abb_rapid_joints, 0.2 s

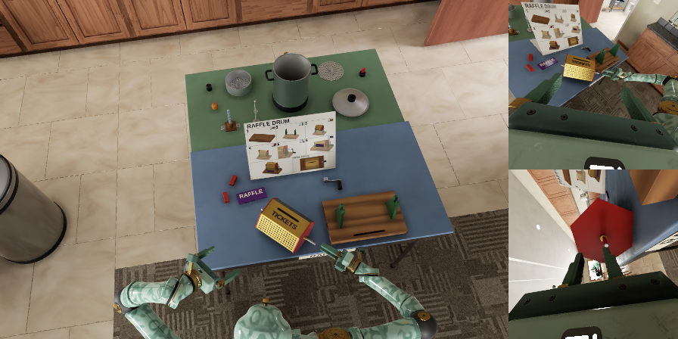R joints 64 88 -82 112 30 40 -74, 523 -307 105, 68 73 -2, 1 -4 -100, 36. L joints 113 42 -32 127 -116 103 14, 420 90 444, 50 -72 -48, -77 -63 14, 110. Torso joints 173. Base. Camera 12 -10 1758, 49 -3 -87, -13 -99 -4
T_ROB_R: MoveAbsJ [64.1,87.9,-81.9,112.4,29.8,40.2,-74.1], vmax, fine, tool0;
T_ROB_R: g_MoveTo 35.5;
T_ROB_L: MoveAbsJ [112.5,41.6,-31.7,127.4,-115.6,103.4,14.3], vmax, fine, tool0;
T_ROB_L: g_MoveTo 110.0;
Set_torso [173.2];
Set_base [0.0,0.0,0.0];

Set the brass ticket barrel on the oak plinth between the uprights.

T_ROB_R: MoveAbsJ [62.1,84.9,-82.5,110.9,34.1,41.2,-79.1], vmax, fine, tool0;
Set_base [0.1,0.0,0.0];
